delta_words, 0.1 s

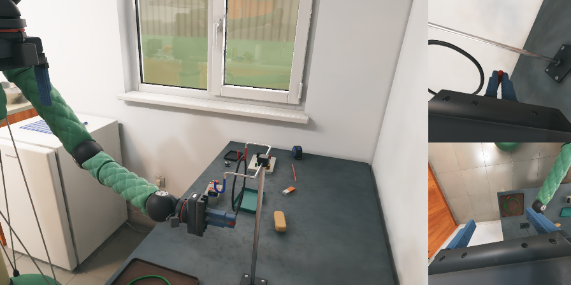R -351 162 537, 0 100 0, 25 0 97, 110. L 58 513 676, 96 1 -29, -2 100 -4, 9. Camera 1511, 1 38 92, 100 -2 0

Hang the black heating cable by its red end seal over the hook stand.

R left 1 near 1 tipaway 0 L left 2 up 3 close 9
